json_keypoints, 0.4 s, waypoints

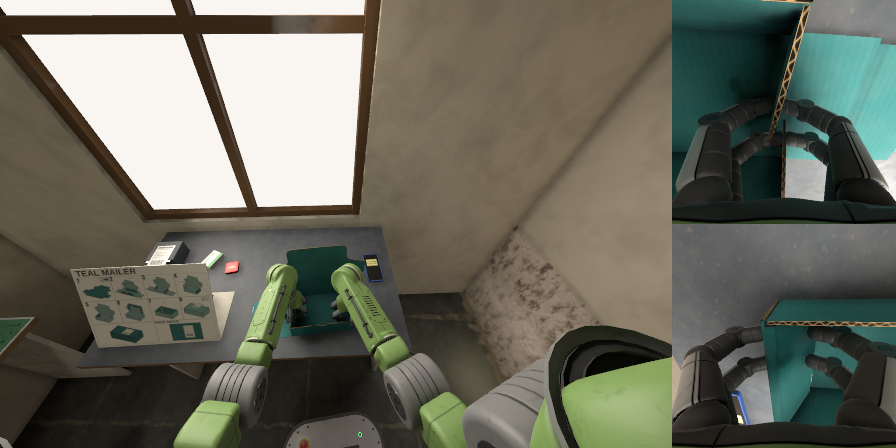R 460 -121 33, 0 -10 -99, 2 99 -10, 39, tips 18 -24 131, 18 31 131, -18 31 131, -18 -21 131. L 505 99 10, -1 -1 -100, -1 100 0, 0, tips 20 -2 134, 18 -16 140, -18 -7 129, -18 8 129. Base. Camera 112 -11 868, 70 -10 -70, -14 -99 0
{"right": {"points": [460.0, -108.3, 152.6, 459.1, -149.8, 36.2, 460.5, -91.4, 30.2], "thumb": [18.3, -23.5, 130.8], "index": [18.4, 31.2, 130.6], "middle": [-18.4, 31.4, 131.0], "ring": [-18.4, -20.8, 130.6]}, "left": {"points": [506.2, 100.0, 129.8, 505.3, 109.4, 9.8, 505.6, 89.4, 9.9], "thumb": [20.1, -1.6, 134.1], "index": [18.4, -16.5, 139.5], "middle": [-18.4, -6.9, 129.1], "ring": [-18.4, 7.8, 129.3]}, "base": [0.0, 0.0, 0.000]}

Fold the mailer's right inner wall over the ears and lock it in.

{"right": {"points": [459.9, -117.3, 144.2, 459.5, -154.4, 26.7, 460.9, -98.6, 22.4], "thumb": [18.3, -21.0, 130.9], "index": [18.4, 30.1, 131.3], "middle": [-18.4, 32.4, 131.0], "ring": [-18.4, -13.0, 130.6]}, "left": {"points": [501.6, 99.8, 119.5, 499.6, 110.4, -0.5, 499.7, 90.4, -0.6], "thumb": [20.3, -8.1, 130.1], "index": [18.4, -9.8, 140.2], "middle": [-18.4, -0.1, 126.0], "ring": [-18.4, 0.8, 126.1]}, "base": [-0.5, 0.0, 0.000]}
